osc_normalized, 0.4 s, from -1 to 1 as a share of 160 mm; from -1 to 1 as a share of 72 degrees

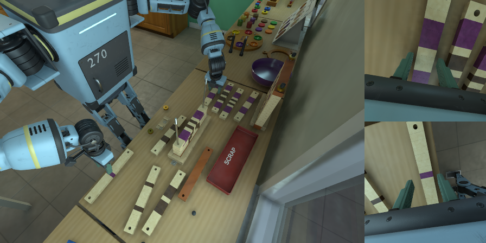R 294 -347 86, 0 -21 -98, -100 0 0, 48. L 473 348 24, 0 20 -98, 100 1 0, 48. Base. Camera 700 -384 733, -31 49 -81, 86 51 -2

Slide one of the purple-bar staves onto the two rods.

[0.000, 0.000, 0.000, 0.000, 0.000, 0.000, 0.12, 0.000, -0.004, -0.046, 0.000, 0.000, 0.000, 0.12, 0.000, 0.000, 0.000]
